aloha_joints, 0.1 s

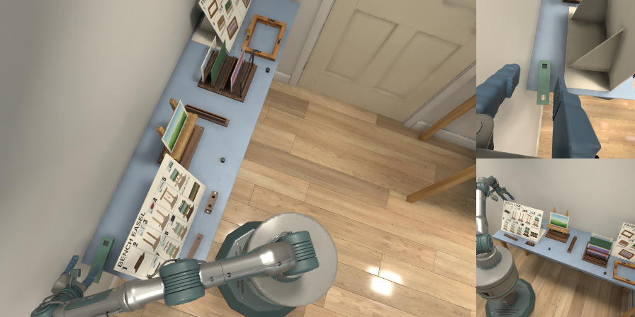R joints -12 57 53 -29 91 -40, 697 15 185, -20 -54 -81, -85 51 -12, 60. Torso joints 130. Base. Camera 336 101 1525, -10 -33 -94, -99 5 9
[-0.205, 1.002, 0.918, -0.512, 1.581, -0.700, 0.67, 0.130, 0.000, 0.000, 0.000]

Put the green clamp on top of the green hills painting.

[-0.229, 1.113, 0.871, -0.586, 1.573, -0.786, 0.67, 0.130, 0.000, 0.000, 0.000]
